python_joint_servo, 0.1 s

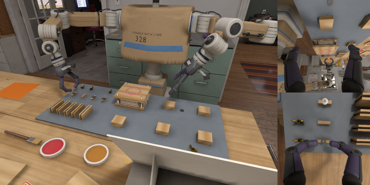R joints 101 55 -107 87 -68 22 124, 422 -345 43, 0 34 -94, 100 0 0, 28, tips 0 -23 130, 0 22 131. L joints 93 55 -83 117 -63 19 -22, 367 174 131, 1 -59 -81, 100 0 1, 126, tips 0 77 145, 0 -78 144. Torso joints 399. Base. Camera 1066 228 482, -82 -26 -50, -30 95 0
right.servo_j([1.761, 0.957, -1.873, 1.511, -1.187, 0.383, 2.172])
right.gripper.move(0.028)
right.move_thumb(0.000, -0.023, 0.130)
right.move_index(0.000, 0.022, 0.131)
left.servo_j([1.630, 0.967, -1.440, 2.034, -1.108, 0.334, -0.389])
left.gripper.move(0.126)
left.move_thumb(0.000, 0.077, 0.145)
left.move_index(0.000, -0.078, 0.144)
torso.move(0.399)
base.move(0.000, 0.000, 0.000)

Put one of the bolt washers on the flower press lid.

left.move_thumb(0.000, 0.075, 0.146)
left.move_index(0.000, -0.074, 0.146)
